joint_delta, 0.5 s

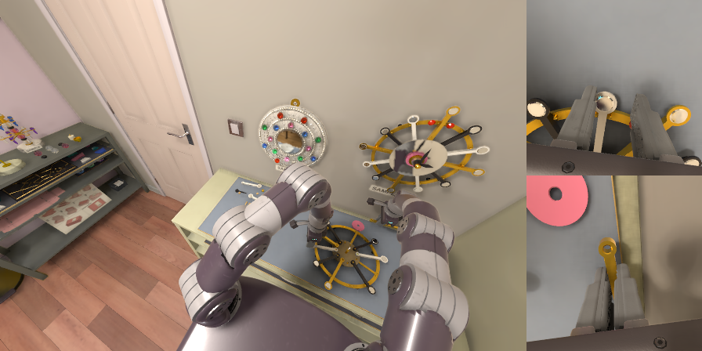R joints 10 70 12 42 0 45 77, 651 -299 853, 19 -3 -98, 98 5 19, 9. L joints -29 39 25 90 1 26 -50, 417 -13 863, -1 -1 -100, 98 20 -1, 37. Torso joints 732. Base. Camera 19 30 1610, 64 29 -71, 41 -91 0

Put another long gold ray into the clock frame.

R439270631742488422110491 L692492497495495514241493 B500500500
